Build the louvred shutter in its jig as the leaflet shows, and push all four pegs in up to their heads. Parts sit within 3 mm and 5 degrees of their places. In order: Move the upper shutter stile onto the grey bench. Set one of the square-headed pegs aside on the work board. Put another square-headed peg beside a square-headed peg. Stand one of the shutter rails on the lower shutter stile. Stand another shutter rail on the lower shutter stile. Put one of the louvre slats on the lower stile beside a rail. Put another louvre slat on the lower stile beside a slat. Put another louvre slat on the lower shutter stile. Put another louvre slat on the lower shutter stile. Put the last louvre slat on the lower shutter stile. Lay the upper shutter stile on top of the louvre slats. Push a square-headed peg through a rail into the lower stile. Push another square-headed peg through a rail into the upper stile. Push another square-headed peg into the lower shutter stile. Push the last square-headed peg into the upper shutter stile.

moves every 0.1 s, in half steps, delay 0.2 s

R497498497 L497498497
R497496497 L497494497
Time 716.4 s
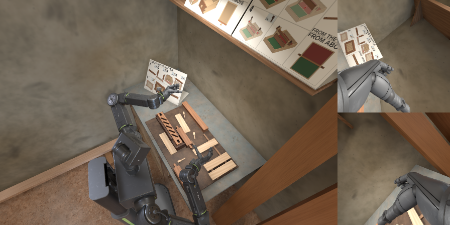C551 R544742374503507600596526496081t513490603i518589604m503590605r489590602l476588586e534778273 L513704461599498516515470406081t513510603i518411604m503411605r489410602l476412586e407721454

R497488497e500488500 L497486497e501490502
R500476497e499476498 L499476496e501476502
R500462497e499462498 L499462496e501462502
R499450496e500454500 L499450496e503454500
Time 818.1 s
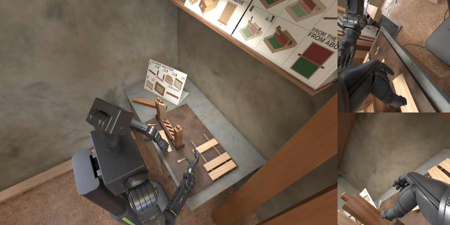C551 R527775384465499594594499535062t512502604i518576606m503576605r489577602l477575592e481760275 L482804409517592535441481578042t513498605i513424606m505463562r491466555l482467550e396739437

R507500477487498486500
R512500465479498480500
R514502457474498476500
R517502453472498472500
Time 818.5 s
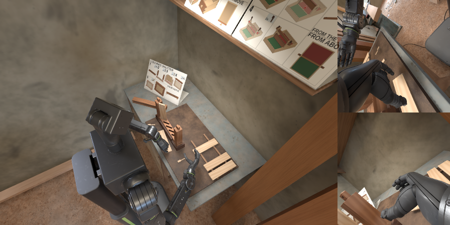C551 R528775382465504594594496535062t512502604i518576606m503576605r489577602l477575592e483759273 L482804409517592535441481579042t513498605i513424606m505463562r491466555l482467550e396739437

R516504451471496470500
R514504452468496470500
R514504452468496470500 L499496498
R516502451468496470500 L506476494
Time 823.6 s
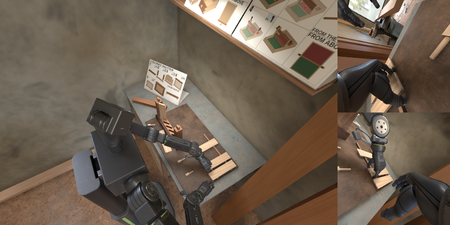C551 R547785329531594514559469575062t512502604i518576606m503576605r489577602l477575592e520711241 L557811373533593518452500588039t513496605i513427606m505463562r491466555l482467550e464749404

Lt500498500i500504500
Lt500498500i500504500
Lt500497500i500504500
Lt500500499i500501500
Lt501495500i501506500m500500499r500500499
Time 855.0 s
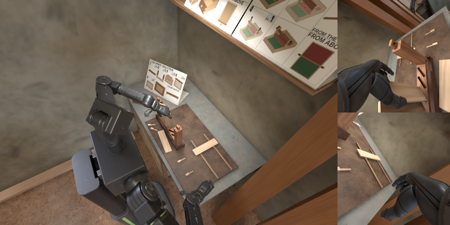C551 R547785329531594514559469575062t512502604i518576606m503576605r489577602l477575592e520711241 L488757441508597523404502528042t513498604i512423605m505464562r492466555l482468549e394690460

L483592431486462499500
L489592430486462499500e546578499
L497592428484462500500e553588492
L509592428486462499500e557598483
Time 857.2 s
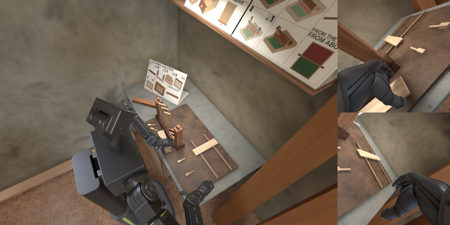C551 R547785329531594514559469575062t512502604i518576606m503576605r489577602l477575592e520711241 L489807407500600500406500466042t513498604i512423605m505464562r492466555l482467550e417733449

L498530501
L497518499e508504498
hold
L497502499
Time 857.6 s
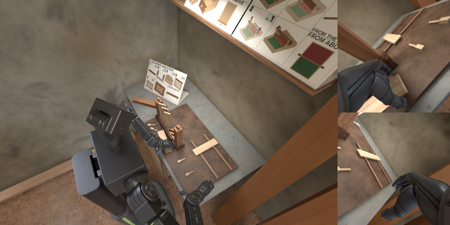C551 R547785329531594514559469575062t512502604i518576606m503576605r489577602l477575592e520711241 L489812408500600500406500466042t513498604i512423605m505464562r492466555l482467550e417735447

hold
hold
Lt500494500i501505500
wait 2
Lt500495500i500506500
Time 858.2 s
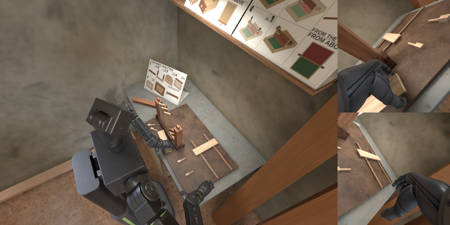C551 R547785329531594514559469575062t512502604i518576606m503576605r489577602l477575592e520711241 L489813408500600500406500466041t513497604i512424605m505464562r492466555l482467550e418735447

Lt500495500
Li500506500
Lt500495500i500506500
Li500506500
Lt500495500i500506500
Lt500495500
Lt500498500i500502500
Lt500494500i501507500r500500499l500500499
Lt501489500i502511500m500500498r500500497l500500498
Lt501487499i502514499m500500497
Ll501500498
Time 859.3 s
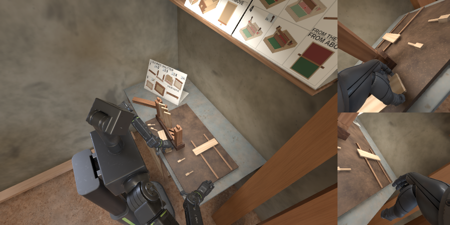C551 R547785329531594514559469575062t512502604i518576606m503576605r489577602l477575592e520711241 L489813408500600500406500466033t512492604i512429605m505464562r492466555l482467550e418735447

Lt501487499i501514499m500500497r500500498l501499498
Lr500500498
hold
Lm500500497r500500498l500500498
hold
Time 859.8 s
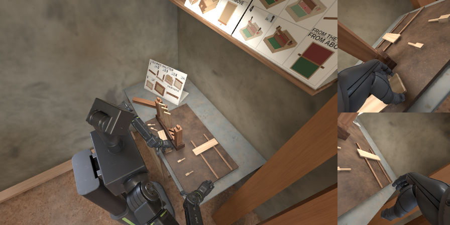C551 R547785329531594514559469575062t512502604i518576606m503576605r489577602l477575592e520711241 L489813408500600500406500466031t513491604i512431605m505464557r492466551l482466547e418735447

hold
Lm500499498r500499498l500500498
L498492501
L497474502497500499500
L497450506
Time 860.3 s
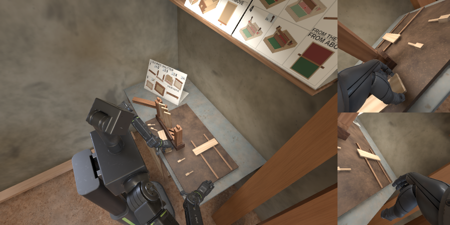C551 R547785329531594514559469575062t512502604i518576606m503576605r489577602l477575592e520711241 L489813408500600500406500466031t513490604i512431605m505463554r492466549l482466544e418735447

L494432510495500499500m500499499r500499499l500499499
L491416517494500497500
L486404527492500498500
L483396542491500496500
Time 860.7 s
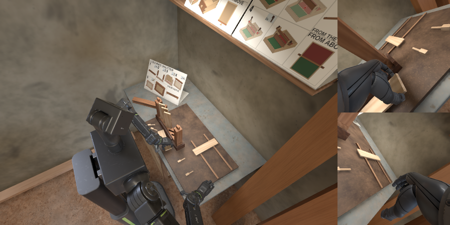C551 R547785329531594514559469575062t512502604i518576606m503576605r489577602l477575592e520711241 L489804409501600498406500466031t513491605i513431605m505462553r492465547l482465543e416731450

L478394557491500496500
L471396570491500496500
L467404582491500496500
L466406585491500496500
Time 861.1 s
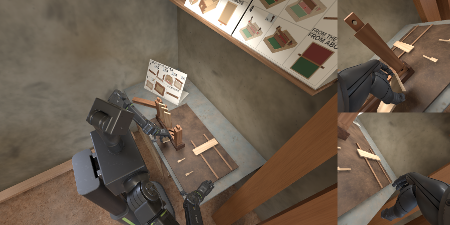C551 R547785329531594514559469575062t512502604i518576606m503576605r489577602l477575592e520711241 L486785417503600492406500466031t513490605i513431605m505462553r492464547l482465543e408718457

L468404581491500496500
L470396571492504498500
L469392558492508498500
L476402537490518499500
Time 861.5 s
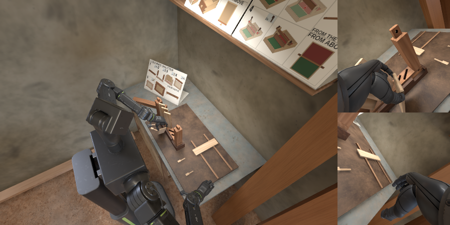C551 R547785329531594514559469575062t512502604i518576606m503576605r489577602l477575592e520711241 L480768432505599487406500466030t513490605i513432605m505462553r492464547l482465543e395695460

L487424514490530499500
L507446500490540499500e492482493
L525456495489544502500
L538460494489544502500
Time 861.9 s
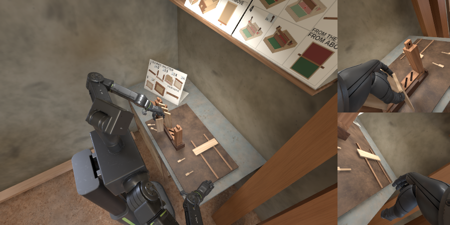C551 R547785329531594514559469575062t512502604i518576606m503576605r489577602l477575592e520711241 L477752438503598481402499479029t513489605i513433606m505462553r492464547l482465543e386679455

L544462495488544500500
L545466497488544500500
L546472499490544499500
L545482502490542499500
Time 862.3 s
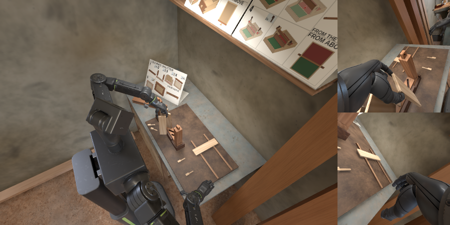C551 R547785329531594514559469575062t512502604i518576606m503576605r489577602l477575592e521711241 L483745437496597475400498506029t513489605i513433606m505462553r492464547l482465543e389683457

L542492505491538501500
L537500508493534500500
L531508510495528499500
L524508509495522499500
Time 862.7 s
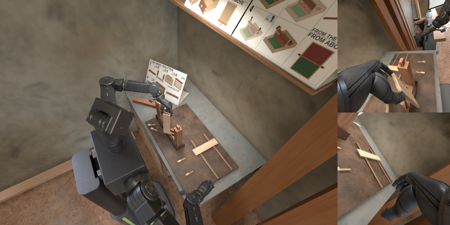C551 R547785329531594514559469575062t512502604i518576606m503576605r489577602l477575592e520711241 L491742438489595471405499531031t513490605i513432606m505462553r492464547l482465543e399693461

L517506506497516499500
L511504503498510501500
L504502500500506500500
hold
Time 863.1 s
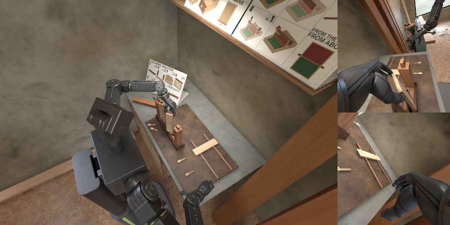C551 R547785329531594514559469575062t512502604i518576606m503576605r489577602l477575592e520711241 L496743440485594469410500544032t513491605i513431606m505462553r492464547l482465543e408699462

hold
hold
L500506504498500501500
L502512508497500502500
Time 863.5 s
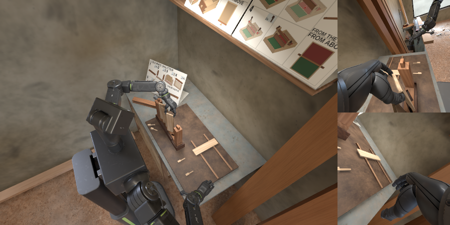C551 R547785329531594514559469575062t512502604i518576606m503576605r489577602l477575592e520711241 L496744440485594469411500545032t513491605i513431606m505462553r492464547l482465543e409701463

L504514511494500501500
L503514510
hold
hold
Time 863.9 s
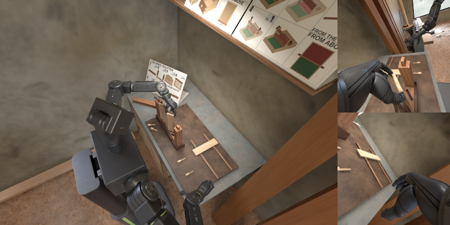C551 R547785329531594514559469575062t512502604i518576606m503576605r489577602l477575592e520711241 L497746441484593467411501545032t513491605i513431606m505462553r492464547l482465543e410702463

L499498498500500500500
L499498498
hold
hold
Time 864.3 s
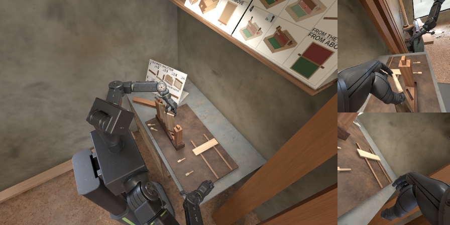C551 R547785329531594514559469575062t512502604i518576606m503576605r489577602l477575592e520711241 L497747442484593466411501545032t513491605i513431606m505462553r492464547l482465543e411702462

hold
L498500497
L498502497502500499500
hold
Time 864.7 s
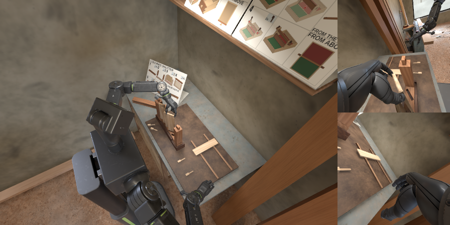C551 R547785329531594514559469575062t512502604i518576606m503576605r489577602l477575592e520711241 L497747442484593466411501545032t513491605i513431606m505462553r492464547l482465543e411703462

L497502499503500498500
L497502499
L499502498503498498500
L498502497
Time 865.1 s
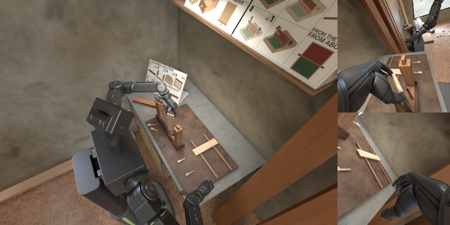C551 R547785329531594514559469575062t512502604i518576606m503576605r489577602l477575592e520711241 L497747442484593468411501545032t513491605i513431606m505462553r492464547l482465543e411703462

L498502497
L496504498
L497508499
L497514499
